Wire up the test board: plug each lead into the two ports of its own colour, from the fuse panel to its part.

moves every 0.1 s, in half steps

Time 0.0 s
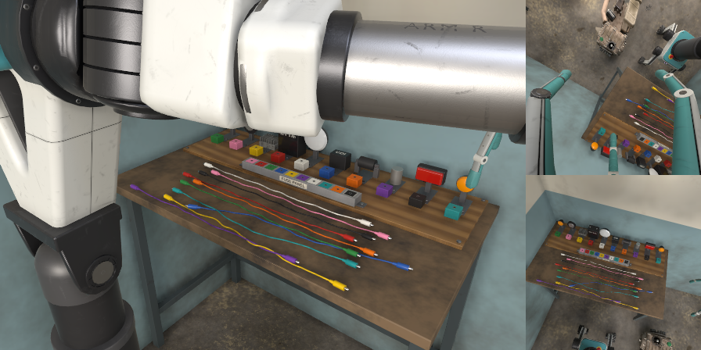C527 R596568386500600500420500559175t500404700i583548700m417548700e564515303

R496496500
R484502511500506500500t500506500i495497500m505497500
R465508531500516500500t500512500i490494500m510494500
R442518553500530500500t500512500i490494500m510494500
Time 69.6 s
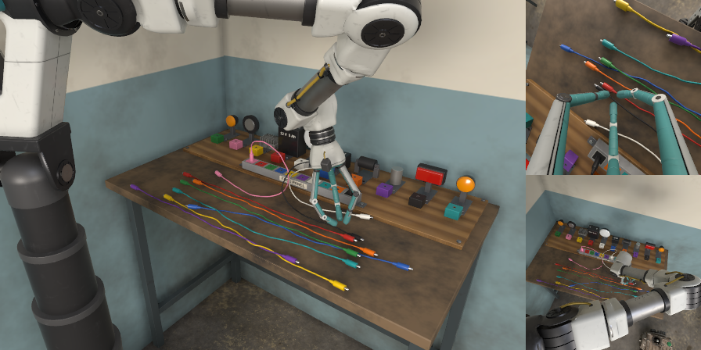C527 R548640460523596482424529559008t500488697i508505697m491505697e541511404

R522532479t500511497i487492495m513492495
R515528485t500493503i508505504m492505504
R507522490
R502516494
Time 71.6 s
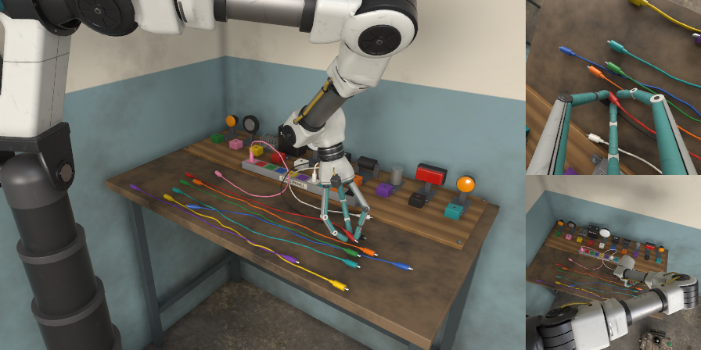C527 R553648456525595480425532558015t500485699i512506700m488507700e540514405

R497506497t500501499i498499499m501499499
R499504497499500497500t500507498i494496497m507497497
R500502496t500508498i493496497m508496497
R496486498
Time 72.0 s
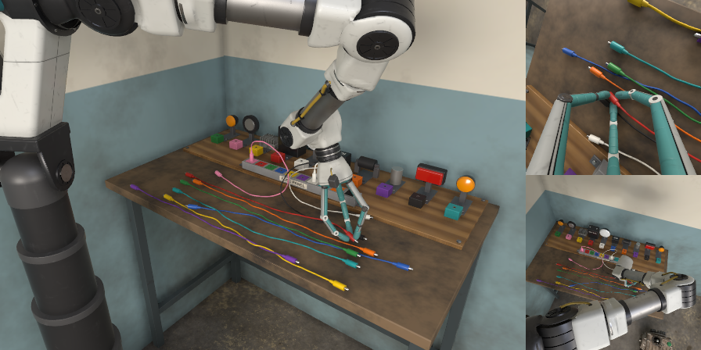C527 R553648456528594478426535557012t500486698i509505699m489507699e540516406

R494468499i493495497m508494497
R492446503t500507498i491494496m510493496
R492432503t500507498i489494495m511493495
R492444503t500508497i488495495m513493494
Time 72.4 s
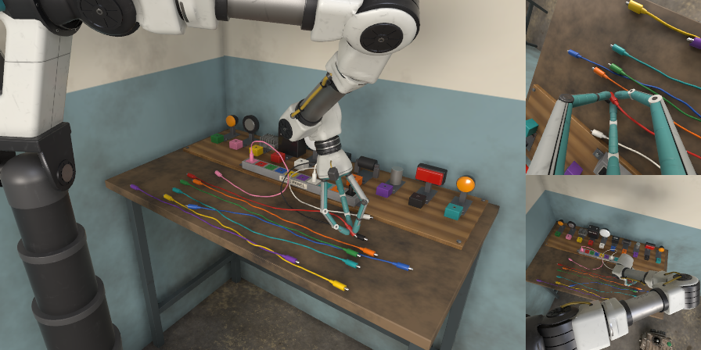C527 R553642457528594479426535557009t500488698i509504698m490506699e541512404

R494464499t500509497i487494495m514492494
Rt500510497i485494494m515491494
Rt500510497
Ri484494494
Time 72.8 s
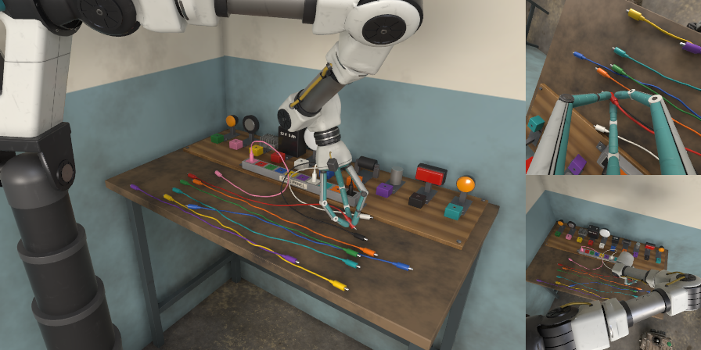C527 R552638457528594479426535557008t500489698i508504698m490506699e541510403

hold
hold
R492474508501500503500t500514494i479490490m522487489
R483450519503496508500t500515494i477490490m524486489
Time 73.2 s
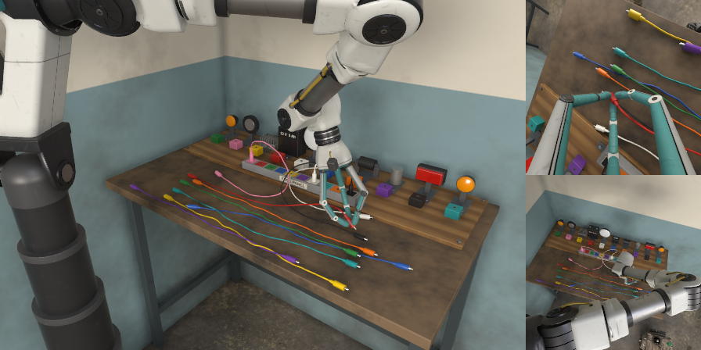C527 R552637457527594479426535557008t500490698i508504698m490506699e541509403

R468430545508492517500t500516494i476489489m525486488
R452426566512486523500t500516494i475488488m526485487
R440432588514484528500t500517493i474488487m528484486
R433440600514484528500t500518493i472487486m529483485
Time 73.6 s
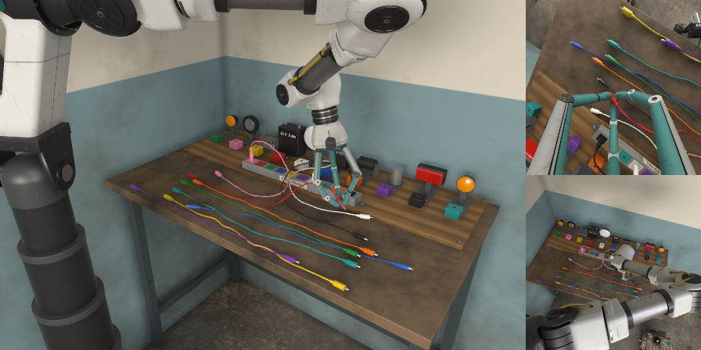C527 R546627466519597485419524554007t500490697i508504698m491506699e540505401

R428450606514484528500t500519492i471487485m530483484
R426458610512484527500i470487485m531482483
R426464610513486525500
R425470614513486525500
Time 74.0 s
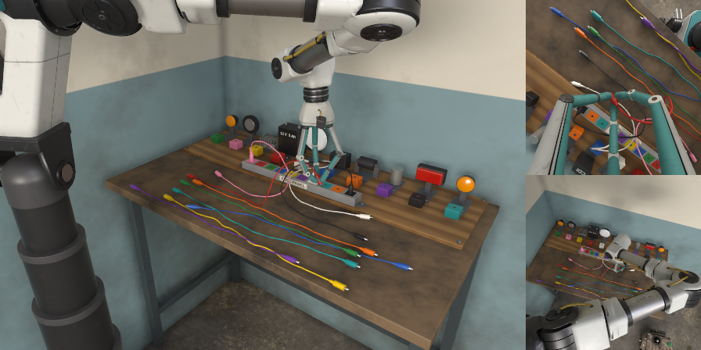C527 R534621484505600493413508548006t500491697i507504698m491506698e541510406

R427472614514486523500e499544558
R426476616513486525500e496544564
R430478618513486525500e493544571
R430484618513484525500e490546574
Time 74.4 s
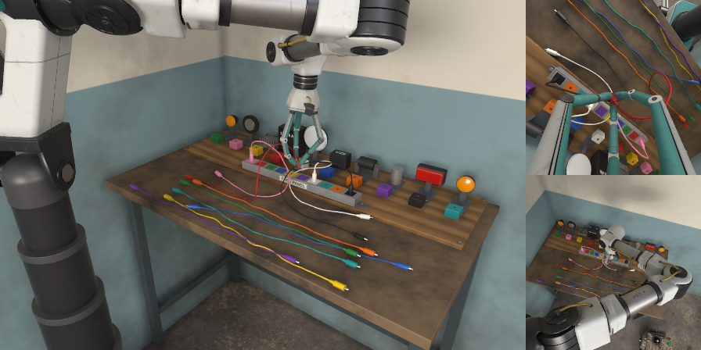C527 R522617503492600500409493542006t500491697i507504698m491506698e540517416

R431488619515484526500i469488485m532482483
R431490619517482527500
R433494619518482529500
R438498619519480532500
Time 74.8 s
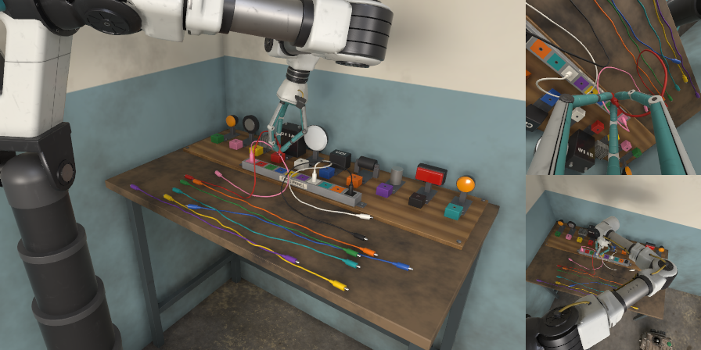C527 R511616522477597506408476532006t500491697i507505698m491506699e538525428

R445506613519480537500
R454510607521478537500
R466516588520478539500
R476520570521478537500
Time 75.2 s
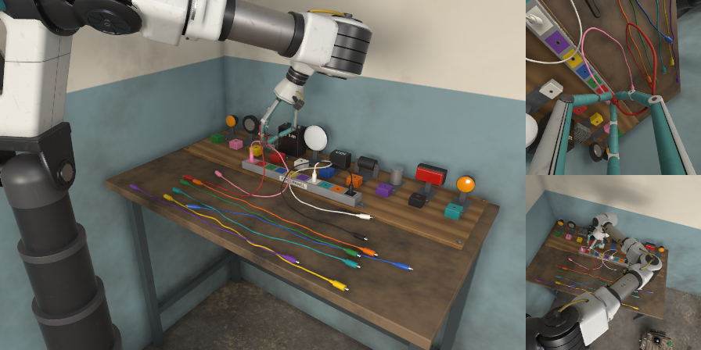C527 R502617540457590511412456518006t500491697i507505698m491506699e533533441

R485526550516484529500t500521491i472483484m530482484
R491530535
R493524521
hold
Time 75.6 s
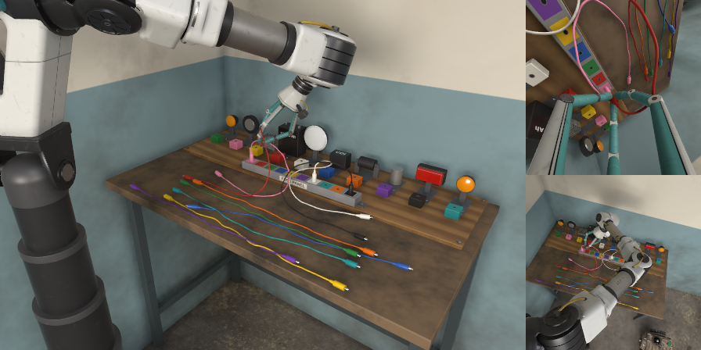C527 R499621547445583513418444508006t500491697i508504698m491506698e528538448

hold
hold
hold
hold
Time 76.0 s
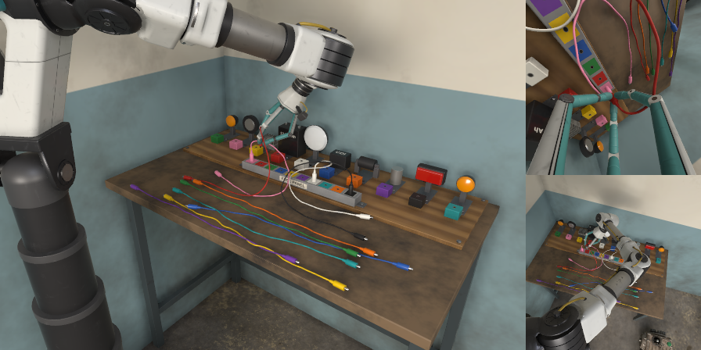C527 R499622548445582514418444508006t500491697i508504698m491506698e528539448

hold
R499498497
hold
hold
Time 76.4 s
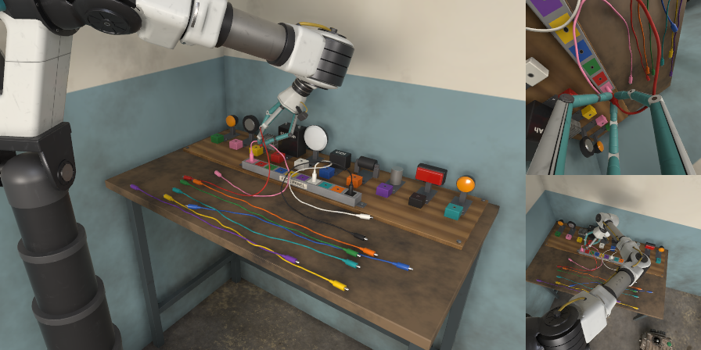C527 R499622548445583514418444508006t500491697i508504698m491506698e528539448

hold
hold
hold
hold
